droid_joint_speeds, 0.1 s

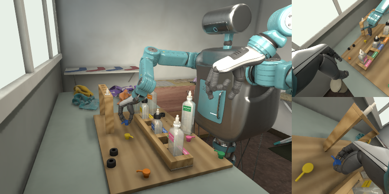R joints 105 8 -116 84 70 -89 130, 553 -94 74, 0 0 -100, 62 -78 0, 18, tips 15 29 124, 25 61 125, 7 63 125. L joints 88 91 -48 120 107 -79 20, 386 347 312, -6 -20 -98, -95 30 0, 25, tips 15 -19 124, 15 -74 125, 7 -44 74. Torso joints 299. Base. Camera 749 745 447, -32 -90 -28, -94 33 2

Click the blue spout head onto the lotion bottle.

[0.27, 0.21, -0.08, 0.41, -0.10, 0.33, -0.41, 0.97, 0.000, 0.000, 0.000, 0.000, 0.000, 0.000, 0.000, 0.000, 0.000, 0.01, 0.00, 0.01, 0.00, 0.01, -0.01, 0.00, 0.74, 0.000, 0.000, 0.000, 0.000, 0.000, 0.000, 0.000, 0.000, 0.000, -0.003, 0.000, 0.000, 0.00]
